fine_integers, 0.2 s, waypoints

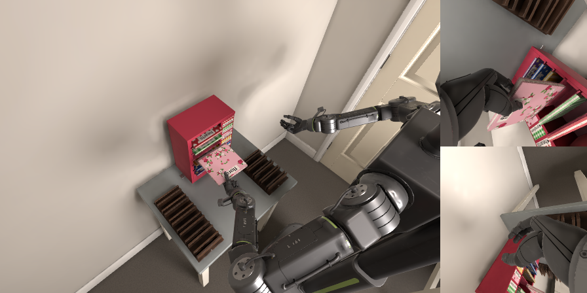R 525 -179 232, 89 42 14, 15 0 -99, 29, tips 13 18 105, 20 61 106, 5 60 105, -8 33 55, -18 32 50. L 488 243 211, 90 -42 11, -9 8 99, 6, tips 12 -29 105, 20 -47 106, 0 -47 104, -8 -35 48, -17 -32 45. Base. Camera 147 619 1076, 43 -42 -80, -67 -75 4
52523,-17851,23233,-12964,7624,-9731,2933,1262,1837,10463,2036,6073,10551,543,5986,10513,-800,3328,5513,-1803,3245,4998,48789,24297,21116,12708,8422,8942,603,1208,-2874,10469,2018,-4739,10571,40,-4735,10439,-797,-3517,4762,-1733,-3177,4513,0,0,0

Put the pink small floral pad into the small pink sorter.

52517,-17865,23234,-12964,7626,-9729,2998,1276,1867,10409,2031,6056,10548,525,6087,10509,-801,3328,5517,-1789,3236,5000,50907,24418,21116,12948,8227,9080,0,1522,-6166,8775,1620,-2972,9754,433,-3333,9710,-808,-3488,4774,-1698,-3175,4540,-6,50,3
